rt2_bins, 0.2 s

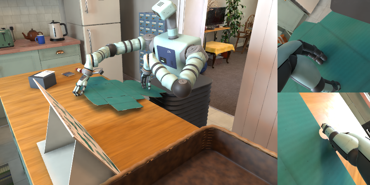R 689 -52 10, -5 -2 -100, 97 25 -5, 0, tips 54 81 66, 19 67 88, 4 71 93. L 318 52 2, 2 20 -98, 10 97 20, 50, tips 13 -8 105, 18 -70 105, 4 -71 106. Base. Camera 1008 1057 522, -48 -77 -41, -84 54 -1

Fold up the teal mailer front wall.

0 119 128 128 128 128 128 255 128 128 128 128 128 128 128 128 128 128 128 128 128 128 128 97 128 128 128 128 128 128 127 128 127 128 128 128
